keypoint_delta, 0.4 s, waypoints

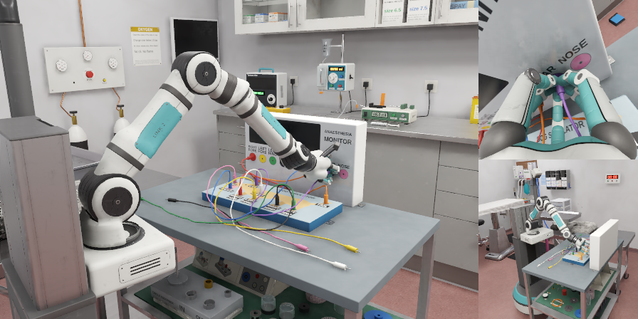R 299 420 1395, 57 43 70, -34 90 -27, 8, tips 0 -11 142, 11 -3 142, 8 10 143, -8 9 143, -10 -3 142. Base. Camera 537, -1 26 97, 100 2 0

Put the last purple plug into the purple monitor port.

R493501492509479507493521494t500487506i511497504m506510505r494510505l488496504 B500500500
